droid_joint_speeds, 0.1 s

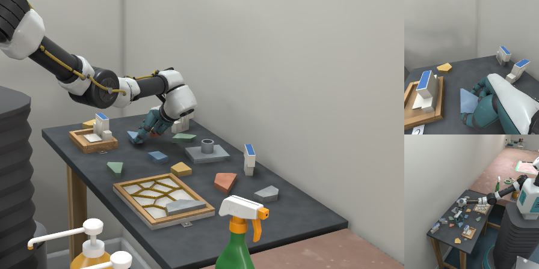R joints 45 2 40 52 -74 -31, 581 -81 30, -33 51 -79, 84 54 0, 29, tips 15 16 124, 15 76 125, 6 44 68, -9 40 61, -21 39 55. Torso joints 457. Camera -869 -1282 764, 77 52 -36, 57 -82 4

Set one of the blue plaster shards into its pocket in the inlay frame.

[-0.10, 0.00, 0.40, -0.05, -0.18, 0.24, 0.85, 0.000, 0.000, 0.000, 0.000, 0.000, 0.000, 0.000, 0.000, -0.010, -0.004, 0.004, -0.011, 0.000, 0.000, 0.000, 0.000]
